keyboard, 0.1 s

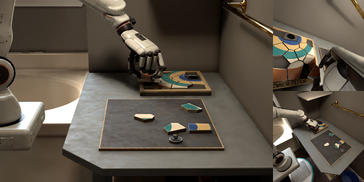R 36 476 1569, -1 100 -2, 85 0 -53, 26, tips 24 33 156, 24 97 157, 9 64 89, -14 61 80, -32 59 73. Base. Camera 535, 0 32 95, 100 0 0

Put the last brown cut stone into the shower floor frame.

> d6 f2 w7 q6 x15
